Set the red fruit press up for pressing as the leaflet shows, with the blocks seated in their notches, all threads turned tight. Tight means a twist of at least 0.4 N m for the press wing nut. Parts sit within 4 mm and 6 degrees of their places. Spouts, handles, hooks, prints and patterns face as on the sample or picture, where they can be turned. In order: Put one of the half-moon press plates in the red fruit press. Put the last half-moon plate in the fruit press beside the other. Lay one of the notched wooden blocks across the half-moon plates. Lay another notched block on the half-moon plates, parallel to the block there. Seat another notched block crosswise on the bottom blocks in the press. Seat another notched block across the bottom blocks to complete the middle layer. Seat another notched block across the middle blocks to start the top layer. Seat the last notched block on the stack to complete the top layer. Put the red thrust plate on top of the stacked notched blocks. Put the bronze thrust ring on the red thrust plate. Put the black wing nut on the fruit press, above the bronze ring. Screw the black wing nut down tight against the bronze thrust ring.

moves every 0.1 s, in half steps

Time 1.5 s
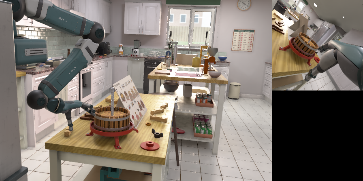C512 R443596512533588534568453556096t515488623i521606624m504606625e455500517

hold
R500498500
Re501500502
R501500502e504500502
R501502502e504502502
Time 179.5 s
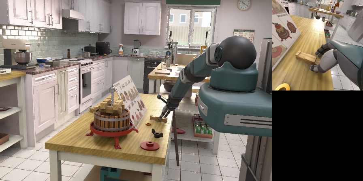C512 R548628633456587523546500589044t515518624i521576625m504577625e568537520

hold
hold
hold
Rt500512500i500488500m500488500
hold
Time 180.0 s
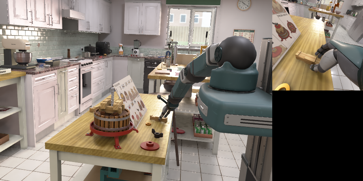C512 R548628633456587523546500589033t515522624i521571626m504571626e568537520

Rt500512500i500488500m500487500
Rt500503499i500497499m500499499
Rt502514496i500492497m500497498
Rt503528488i499483493m500493495
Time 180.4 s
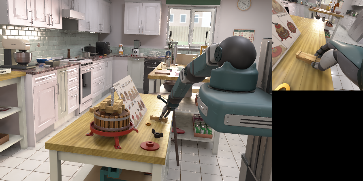C512 R548628633456587523546500589021t515529624i521564625m504566625e568537520

Rt504535484i499478491m500489495
Rt504533485i499478491
Rt504534484i499475490m501486495
hold
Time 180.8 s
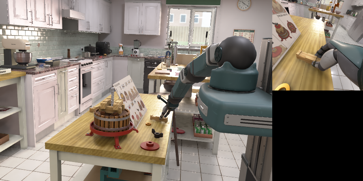C512 R548628633456587523546500589017t515532623i518564624m504564624e568537520

hold
Rm501488495
hold
Rt503533485i504476491m501490496
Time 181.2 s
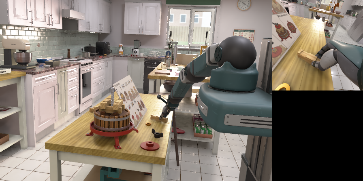C512 R548628633456587523546500589017t516531623i516564624m504563624e568537520

R500498500
R500496500t502531486i503478491
R500486500t502530487i499480492m500490496
R500476498t503527489i498482493m499490496
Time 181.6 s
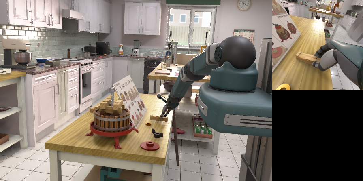C512 R548626633456587523546500589018t513531623i521563625m505564625e568535521

R502462498t504526490m499491497
R509452495500502500500t504525490i500483493
R519440493500504500500i500483494
R533434488500504500500t504524491i500484494
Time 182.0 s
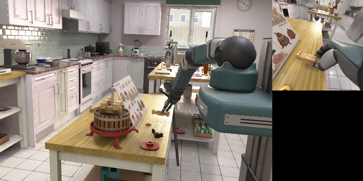C512 R551616632456586524548500588018t514531623i520564625m504564625e569520523

R546430480500506500500t504525491i500483494
R561430474500510500500t504526490i500482493
R572430472498510500500
R579432469498512500500
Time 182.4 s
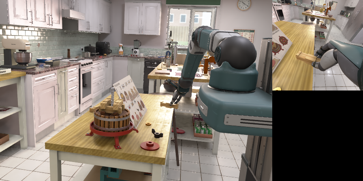C512 R564601627458586527554500584018t514531623i521563625m504564625e574499523

R581434470498512500500
R583434468500514500500t505527489m500491496
R583434468500514500500t505528489
R583432468498514500500i499482493
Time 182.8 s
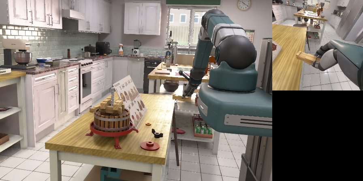C512 R581587620460586532562500579018t515530623i521563625m504564625e582482518

R583432470498514500500i499481493
R585432470500514500500t504529488
R583434468500514500500
R583434468498514500500
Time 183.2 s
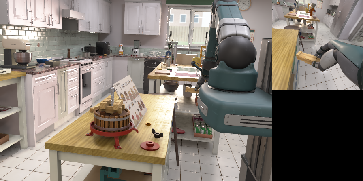C512 R597574615463586535569500573018t515531623i521563625m504564625e589469511

R583434468498514500500
R583432468500514500500
R581434470500514500500
R580436472498514500500
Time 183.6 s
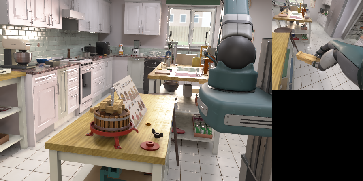C512 R614560608467586539576500565018t515531623i521563625m504564625e594459503

R572444472498512500500
R561454476500510498500
R544466483500508498500
R530476489
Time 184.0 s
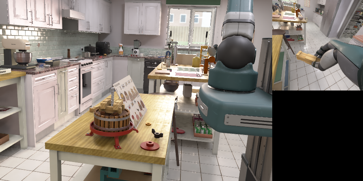C512 R627550603470586541580500559018t515531623i521563625m504564624e597453496

R518486493500504500500
R509494495500502500500
R502498498
hold
hold
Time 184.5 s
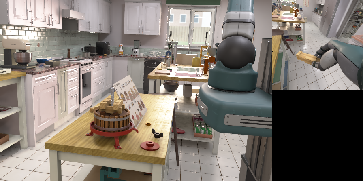C512 R629548603471586541581500558018t515531623i521563625m504564624e598452495

hold
B500500503
B500500511
B500500523
R498500500 B500500536
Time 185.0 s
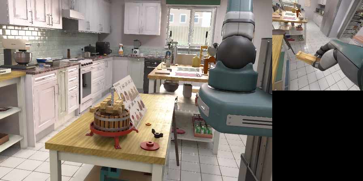C512 R624548604469586540579500561018t515531623i521563625m504564624e596452495

B500500547
R498500500 B500500557
R498498499 B500500565
B500500572
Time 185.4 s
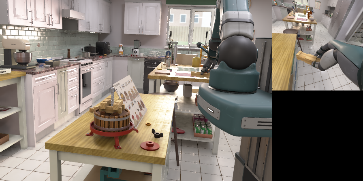C512 R597548607463586534569500573018t515531623i521563625m504564624e587452495

R498500499 B500500576
R498500499500500500500 B500500578
B500500579
B500500578
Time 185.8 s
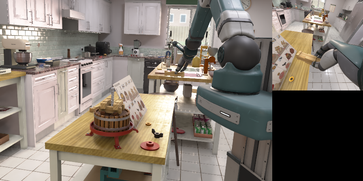C512 R563548604457586526553500585018t515531623i521563625m504564624e573452493

B500500575
B500500570
B500500563
B500500554
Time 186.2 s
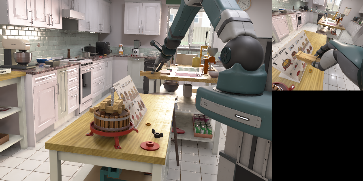C512 R527548594453586517533500594018t515531623i521563625m504564624e562452488

R500500500 B500500543
R501500501 B500500532
B500500521
B501500509
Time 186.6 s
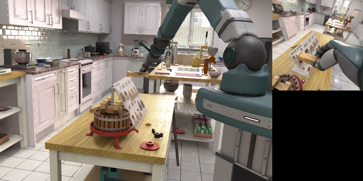C512 R508548585451586511521500598018t515531623i521563625m504564624e557452485

R503498500 B510500501
B524500499
R495498496 B539500500
B549500501
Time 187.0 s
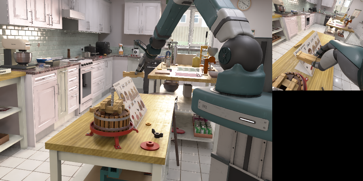C512 R504548582451586510521500598018t515531623i521563625m504564624e550452480

B552500501
B547500502
B536500501
B520500501
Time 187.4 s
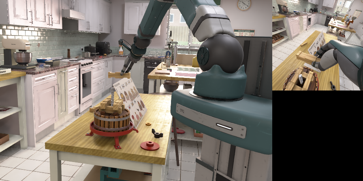C512 R484548569451587511521500598018t515531623i521563625m504564624e533452469

R504500502
hold
hold
hold
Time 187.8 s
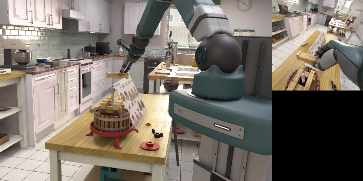C512 R483548568451586510521500598018t515531623i521563625m504564624e532452468

B500500500
Rt504528488i499481492m501492497
R504500502
hold
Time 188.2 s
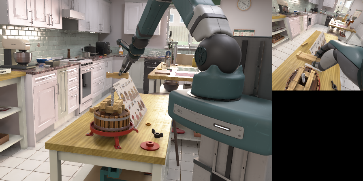C512 R483548568451586510521500598018t515531623i520563625m504564625e532452468

Rt504529488i500480492
Rt504530487i500479491m500491497
hold
hold
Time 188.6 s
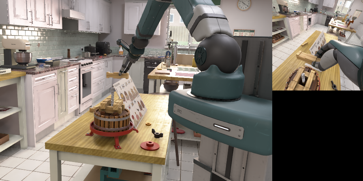C512 R483548568451587510521500598018t515531623i519563625m504564625e532452468

R499508498
R499520498i501479492
R499534498501500502500
R499546498502502503500
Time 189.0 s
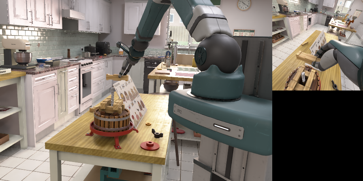C512 R483552568451586511521500598018t515531623i521563625m504564625e531454469

R498560497t504529488i499480492
R495564496
R492564496501500502500t504527489i499481493m500492497
R489558496
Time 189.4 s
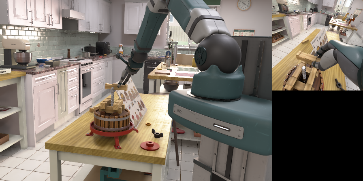C512 R482565567449585512521499598018t515531623i521563625m504564625e529461474

R491544494501500502500
R491530494i499482493
R494518495500498500500t504526490
R495512496
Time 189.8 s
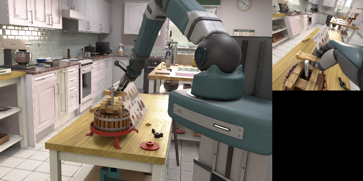C512 R480573566449585511520499598018t515531623i522563625m504564625e527465477

hold
hold
hold
hold
hold
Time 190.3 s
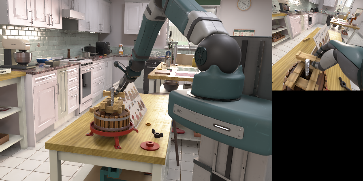C512 R479574566449585511520499598018t515531623i522563625m504564625e527465477

R500502500498502501500
R503506500497504502500
R503510500497504502500
R503512500
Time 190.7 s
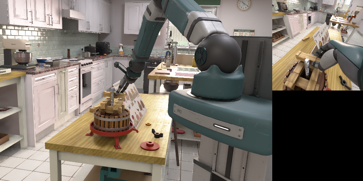C512 R480575566448585511522501598018t515531623i522563625m504564625e527466478

R500512500498502501500
R500512500
R500510500
R500510500
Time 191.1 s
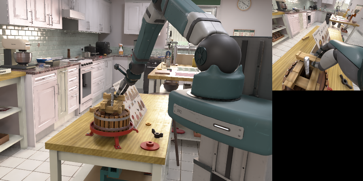C512 R480578566448584510523502597018t515531623i522563625m504564625e526468479

R500510500
R500510500
R502510499
R502508499
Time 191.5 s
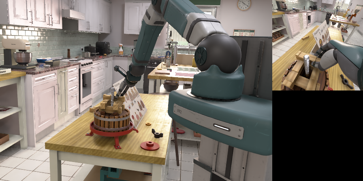C512 R480579566447584511523502597018t515530624i522563625m504564625e526469479

hold
hold
R500500500500500500500
hold
hold
hold
R500500500
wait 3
Rt503521493i498485495m501494498
Rt501508498i499494498m500498499
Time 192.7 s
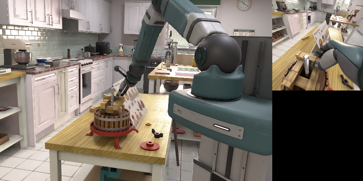C512 R480579566447584511523502597018t515530624i522563625m504564625e526469479

Rt500499500i500501500m500501500
Rt500497500i501503500m499503500
Rt500496500i501505500m500505500
Rt500494500i500507500m500507500
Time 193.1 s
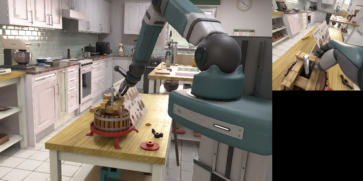C512 R480579566447584511523502597026t515526624i523567625m504568625e526469479

Ri499505500m500507500
Rm500506500
hold
Rm501503501
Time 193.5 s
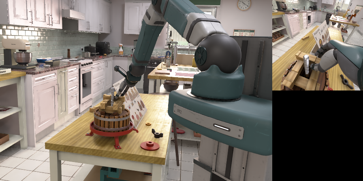C512 R480579566447584511523502597035t515522624i522571625m504575625e526469479

Rm501499501
Rm500497500
hold
R502498499
R506498498499500498500m500499500
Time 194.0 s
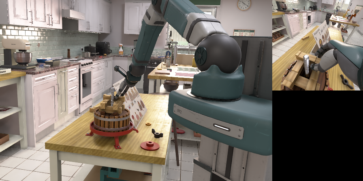C512 R480579567447584511523502597035t515522624i522571625m504572625e526469479

R510488497499502498500
R516478495
R519468488500502500500
R517468477
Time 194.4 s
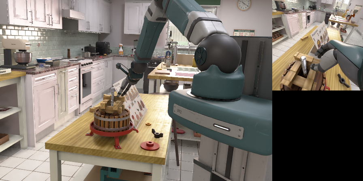C512 R482576566448585511524502597034t515522624i522571625m504572625e528465477

R512474460500498497500
R505484444499494496500
R493500425498488494500
R482514411500484493500
